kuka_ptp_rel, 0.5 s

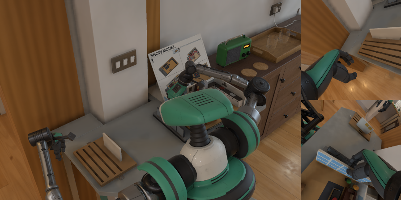R joints 124 72 -85 117 115 -83 -38, 455 -223 124, 6 -22 -97, 11 97 -22, 3, tips 15 37 124, 24 55 126, 6 56 125, -10 42 56, -22 41 51. L joints 109 86 -69 102 106 -76 -17, 523 379 145, 0 -1 -100, -82 57 0, 32, tips 15 -23 125, 24 -70 126, 7 -70 125, -10 -40 66, -21 -39 60. Torso joints 111. Base. Camera -406 643 1070, 63 -50 -59, -63 -78 -1

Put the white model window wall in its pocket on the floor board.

R: PTP_REL {A1 -1.36, A2 0.06, A3 -0.33, A4 0.20, A5 -0.56, A6 1.91, A7 -0.11}
R: GRIP(0.0)
